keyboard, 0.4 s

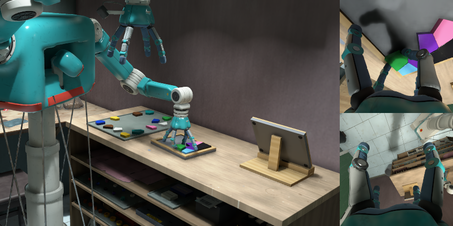R -77 172 1080, 0 100 0, 36 0 93, 126, tips 0 -73 123, 72 0 123, 0 72 123, -72 0 123. L 71 641 1707, 1 100 -5, 62 3 78, 36, tips 0 24 123, 83 0 118, 0 -25 123, -83 0 118. Base. Camera 676, 1 28 96, 100 -5 0

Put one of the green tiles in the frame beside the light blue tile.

L> d4 f2 s5 x15
